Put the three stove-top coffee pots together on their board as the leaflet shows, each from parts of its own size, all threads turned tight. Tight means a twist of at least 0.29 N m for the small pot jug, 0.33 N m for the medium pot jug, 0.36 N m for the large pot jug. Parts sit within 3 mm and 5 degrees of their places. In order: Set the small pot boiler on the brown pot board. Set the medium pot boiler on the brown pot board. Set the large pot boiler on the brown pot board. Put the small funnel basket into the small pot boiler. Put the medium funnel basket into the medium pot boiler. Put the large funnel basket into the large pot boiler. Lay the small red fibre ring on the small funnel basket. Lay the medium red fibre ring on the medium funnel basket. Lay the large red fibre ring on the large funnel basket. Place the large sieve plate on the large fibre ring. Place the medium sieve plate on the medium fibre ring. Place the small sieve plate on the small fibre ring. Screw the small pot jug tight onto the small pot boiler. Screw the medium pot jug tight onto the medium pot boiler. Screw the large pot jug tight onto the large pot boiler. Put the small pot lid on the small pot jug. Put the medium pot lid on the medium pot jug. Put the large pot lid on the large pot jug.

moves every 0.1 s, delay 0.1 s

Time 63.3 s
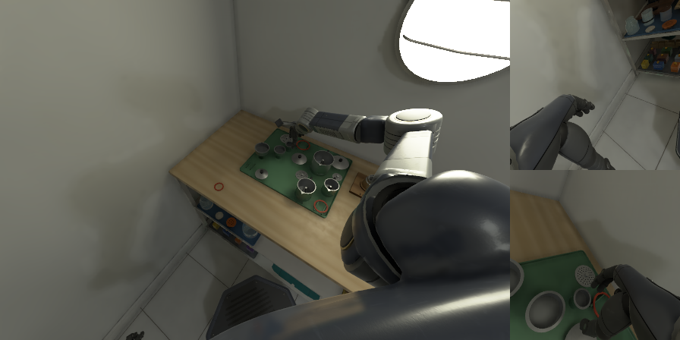C554 R544655409500600500506500600055t515512625i523582626m506582625r490540566l478539560e583569324 L405717217500600500550500413096t515512623i521394624m504394625r487393622l472396602e436601157

hold
R496506505
R493513510
R494515507
R498514502
R500511500
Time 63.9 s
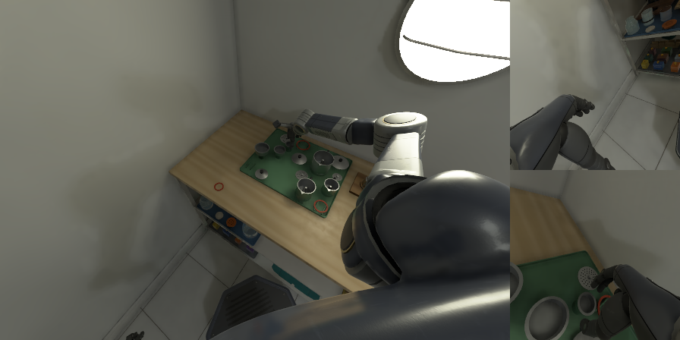C554 R542660412500600499506501600055t515512625i523582626m506582625r490540566l478539560e579573326 L405717217500600500550500413096t515512623i521394624m504394625r487393622l472396602e436601157

R500508499e496503502
hold
R500500499
hold
hold
